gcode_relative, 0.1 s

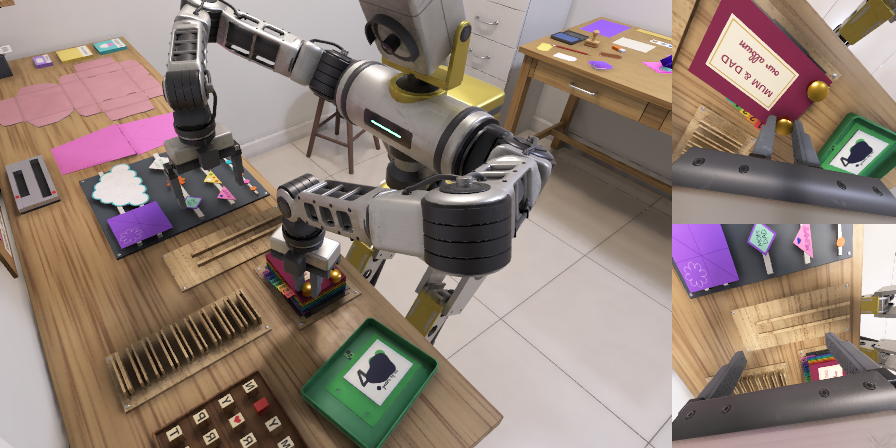R 376 -205 157, 0 0 -100, -100 7 0, 110. L 334 45 63, 0 0 -100, -38 93 0, 23. Base. Camera 625 476 697, -47 -56 -68, -77 64 0

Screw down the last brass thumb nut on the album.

T2 G91 G1 X0.0 Y0.0 Z0.0 A0.0 B0.0 C-12.8 S16.9
